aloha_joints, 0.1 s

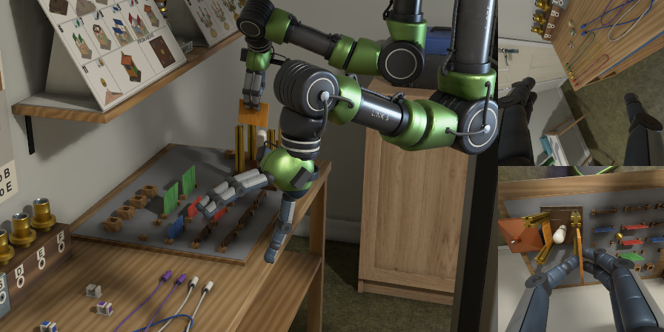R joints 14 -6 116 -39 -105 -94, 407 -362 232, 11 2 -99, 33 94 6, 0, tips 0 -9 145, 12 8 146, -12 7 147. L joints 29 -7 121 1 -109 -5, 461 419 272, 65 29 -71, -65 -29 -71, 126, tips 0 75 145, 12 -74 147, -12 -74 147. Torso joints 749. Base. Camera 485 1454 790, -3 -93 -37, -100 4 0
[0.503, -0.118, 2.113, 0.010, -1.909, -0.080, 1.00, 0.000, 0.075, 0.145, 0.012, -0.074, 0.147, -0.012, -0.074, 0.147, 0.240, -0.103, 2.028, -0.673, -1.833, -1.648, 0.00, 0.000, -0.009, 0.145, 0.012, 0.008, 0.146, -0.012, 0.007, 0.147, 0.749, 0.000, 0.000, 0.000]

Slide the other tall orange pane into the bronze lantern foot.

[0.503, -0.118, 2.113, 0.010, -1.909, -0.080, 1.00, 0.000, 0.075, 0.145, 0.012, -0.074, 0.147, -0.012, -0.074, 0.147, 0.245, -0.098, 2.022, -0.692, -1.880, -1.604, 0.00, 0.000, -0.001, 0.141, 0.012, 0.002, 0.144, -0.012, 0.000, 0.144, 0.749, 0.000, 0.000, 0.000]
